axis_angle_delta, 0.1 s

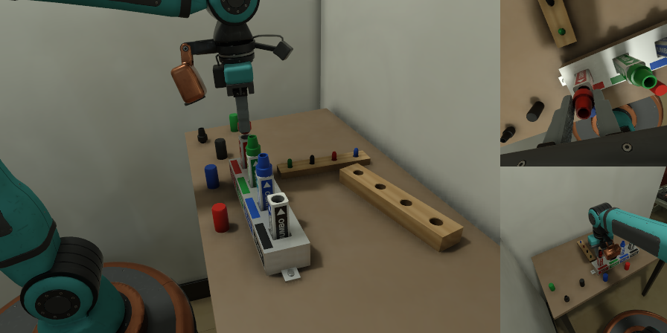R 479 -62 139, 0 0 -100, -33 -94 0, 26. Camera 266 -667 402, 29 82 -49, 92 -38 -9

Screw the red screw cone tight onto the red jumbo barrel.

position: -0.1 -0.1 -0.1; rotation: 0.04 0.20 0.98 0.2; gripper: 2.2
